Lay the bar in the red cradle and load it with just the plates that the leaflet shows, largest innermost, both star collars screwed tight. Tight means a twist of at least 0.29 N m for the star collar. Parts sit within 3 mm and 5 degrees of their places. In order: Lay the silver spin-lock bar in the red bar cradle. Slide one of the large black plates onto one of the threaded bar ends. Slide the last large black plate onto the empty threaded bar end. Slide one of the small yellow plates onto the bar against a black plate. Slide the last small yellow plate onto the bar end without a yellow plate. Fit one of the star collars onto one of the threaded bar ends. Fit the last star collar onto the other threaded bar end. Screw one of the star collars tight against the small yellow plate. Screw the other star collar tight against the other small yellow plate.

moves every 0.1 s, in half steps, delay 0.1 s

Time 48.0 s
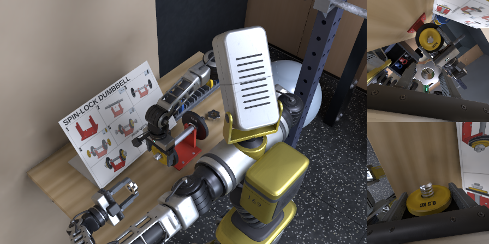C548 R481788464500600500427500568090e530723517 L460777426567500574459417538051e452733337

hold
R500500500500500500518
hold
hold
hold
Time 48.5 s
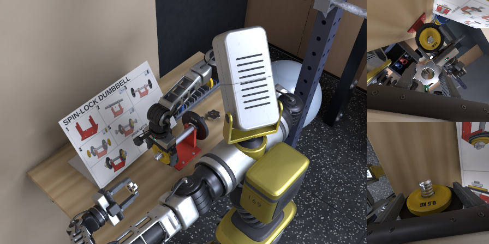C548 R482787464500600500427500568108e530723517 L460777426567500574459417538051e452732337

R500498500
R495482494
R491460491
R491432489
R495414494
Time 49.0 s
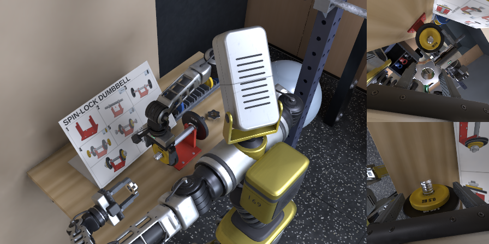C548 R480781463500600500427500568108e530721516 L460777426567500574459417538051e452733337

R506420518
R518440546
R532466579
R542488603
R547500614
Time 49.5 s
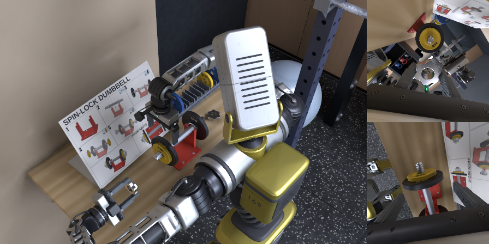C548 R485765475500600500427500568108e537713521 L460777426567500574459417538051e452733337

R549502616
R549500616e591504548
R549500616
R549500616
R549502616
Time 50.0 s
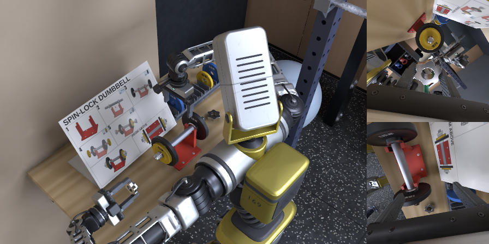C548 R498766506500600499427500568108e561715536 L460777426567500574459417538051e452733337

R547502616
R547502614
R547508614
R547516616
R547524614e546510502
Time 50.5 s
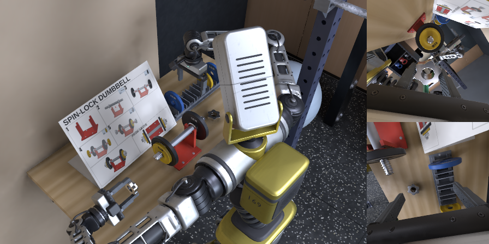C548 R512768541500600499427500568108e584721541 L460777426567500574459417538051e453733337

R547530612502500500500
R544538608
R542546607
R539552597
R534558579
